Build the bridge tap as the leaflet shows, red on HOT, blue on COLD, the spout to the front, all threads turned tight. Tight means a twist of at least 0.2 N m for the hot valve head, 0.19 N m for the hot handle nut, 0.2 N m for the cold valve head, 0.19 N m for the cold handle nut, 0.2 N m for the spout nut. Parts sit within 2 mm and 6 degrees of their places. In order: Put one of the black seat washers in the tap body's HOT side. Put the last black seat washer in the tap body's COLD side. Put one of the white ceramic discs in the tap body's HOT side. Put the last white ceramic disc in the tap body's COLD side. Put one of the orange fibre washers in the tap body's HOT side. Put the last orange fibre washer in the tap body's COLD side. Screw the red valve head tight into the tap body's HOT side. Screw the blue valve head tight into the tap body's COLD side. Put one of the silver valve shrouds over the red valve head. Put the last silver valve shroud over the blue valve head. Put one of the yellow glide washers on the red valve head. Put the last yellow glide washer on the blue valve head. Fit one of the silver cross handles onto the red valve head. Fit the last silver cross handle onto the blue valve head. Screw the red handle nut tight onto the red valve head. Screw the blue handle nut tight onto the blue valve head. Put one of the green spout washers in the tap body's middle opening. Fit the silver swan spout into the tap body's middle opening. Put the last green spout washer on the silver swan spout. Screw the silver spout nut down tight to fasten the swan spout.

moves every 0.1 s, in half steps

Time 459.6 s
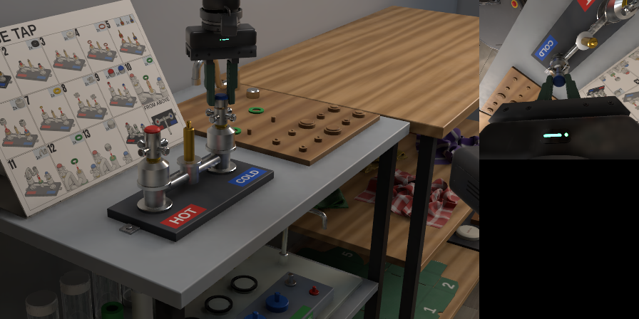C524 R491602546500600500401500484024e567492531

R502498499498614501500
R502498499500618500500
R502498499500620500500
R502498499500620500500
R502500499500618500500
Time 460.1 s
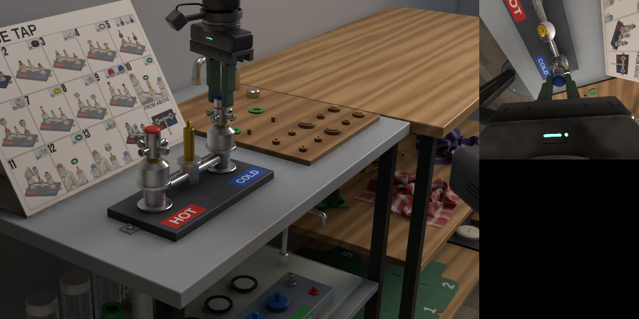C524 R491602545500600500442500582024e567492531

R502500499500618500500
R503500501500620500500
R503500501500620500500
R503500501500618500500
R503500501500618500500
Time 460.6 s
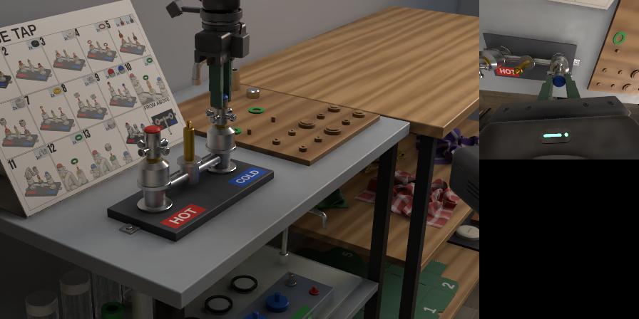C524 R491603545500600500548500588024e566492531

R503500501500620500500
R503500501500620500500
R503500501500618500500
R503500501500618500500
R503500501500620500500
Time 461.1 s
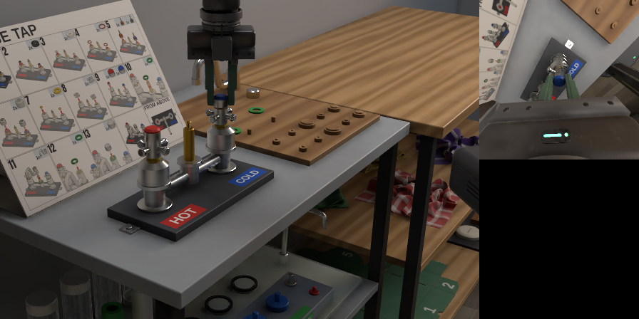C524 R491603545500600500600500495024e566492531

R503500501500620500500
R503500501500618500500
R503500501500618500500
R503500501500620500500
R503500501500612500510
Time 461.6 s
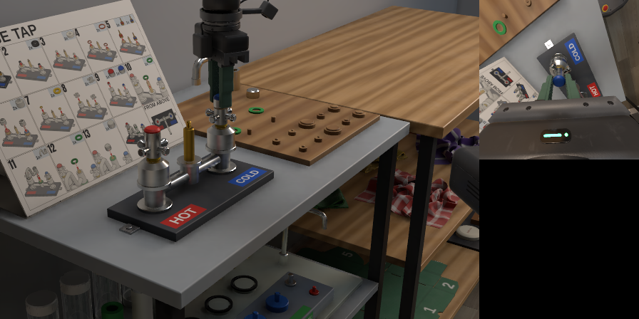C524 R491603545500600500539500408024e566492531

R503500501500570500507
hold
hold
hold
R502498499500500500500
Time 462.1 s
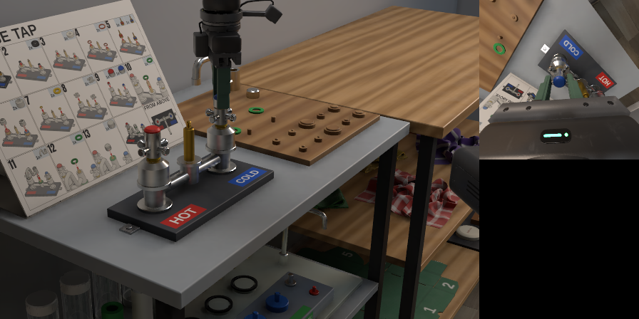C524 R491603546500600500520500402031e566492531

hold
hold
hold
hold
R501498502500450500500
R503498501500400500500
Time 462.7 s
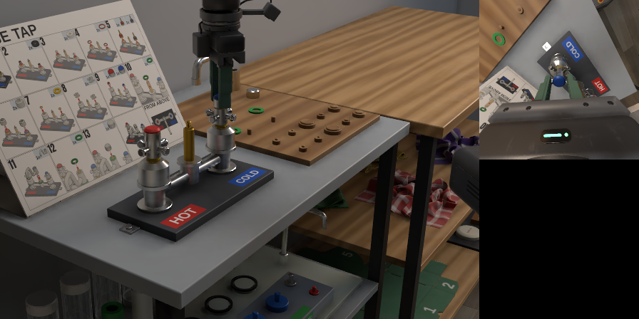C524 R491603546500600500544500410031e566492531

R503500501500382500500
R502500499500380500500
R502500499500380500500
R502498499500382500500
R503498501500382500500
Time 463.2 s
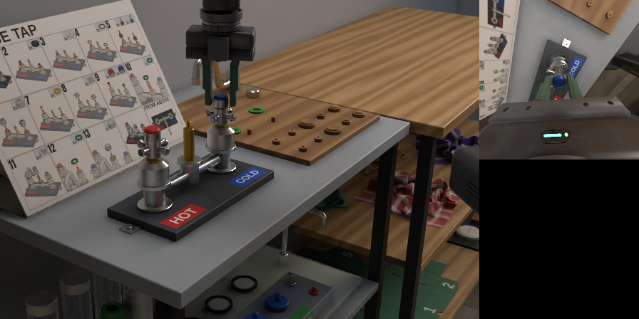C524 R491603545500600500600500500031e566492531

R501498502500380500500
R501498502500380500500
R503500501500380500500
R502500499500380500500
R502498499500382500500
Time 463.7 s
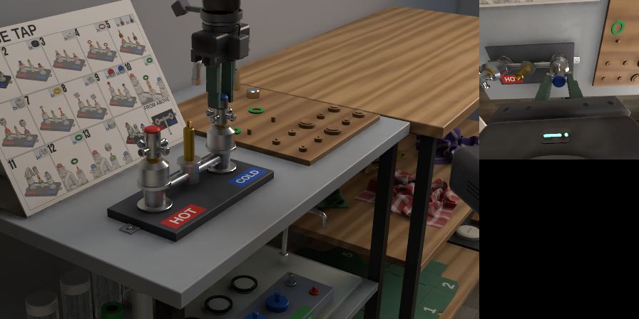C524 R490603545500600500542500591031e566492531

R502498499500382500500
R503498501500380500500
R503498501500380500500
R503498501500380500500
R502500499500380500500
